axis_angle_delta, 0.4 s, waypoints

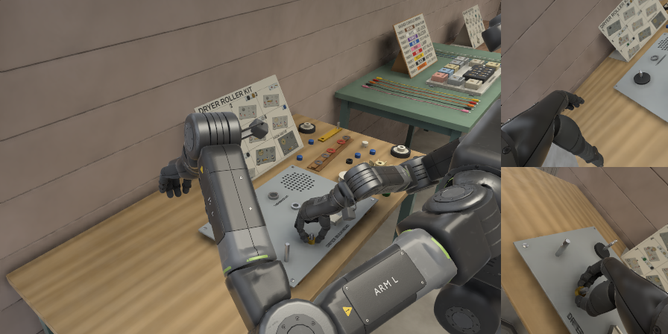R 362 57 41, 2 -1 -100, 92 38 1, 15, tips 15 30 125, 23 60 125, 7 61 126, -10 43 56, -22 42 51. L 438 380 304, 0 0 -100, -97 25 0, 96, tips 15 12 123, 21 -106 124, 4 -106 125, -13 -107 122, -28 -104 102. Base. Camera -49 795 774, 55 -65 -52, -77 -64 -1

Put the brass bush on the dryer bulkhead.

right position: 0.0 0.0 0.0; gripper: 2.3; thumb: 0.0 -0.5 0.0; index: 0.0 0.6 0.0; middle: 0.0 0.6 0.0; ring: 0.0 0.0 0.0; little: 0.1 -0.1 0.0
left position: 0.0 0.0 0.0; rotation: 0.81 -0.58 0.06 0.1
